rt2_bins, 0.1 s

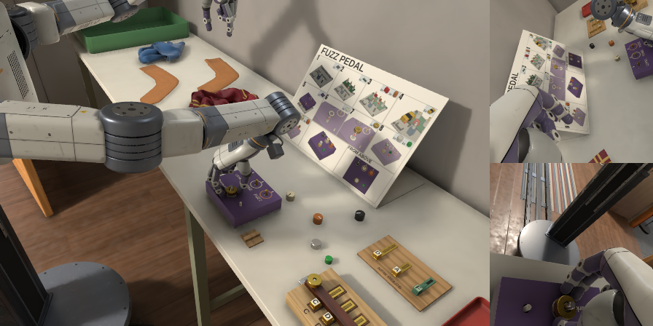R 577 -98 57, 0 1 -100, -100 6 0, 28, tips 15 25 124, 24 67 125, 6 68 125, -10 40 66, -22 39 59. L 583 270 323, 0 0 -100, -70 71 0, 38, tips 15 -11 124, 15 -83 126, 7 -44 74, -10 -40 66, -21 -39 60. Base. Camera 521 -760 627, 11 80 -60, 99 -12 1

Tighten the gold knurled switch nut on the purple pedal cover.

0 128 128 128 128 128 128 182 128 128 128 128 128 128 128 128 128 128 128 128 128 128 128 128 128 128 128 128 128 155 128 128 128 128 128 128 128 128 128 128 128 128 128 128 128 128 128 128
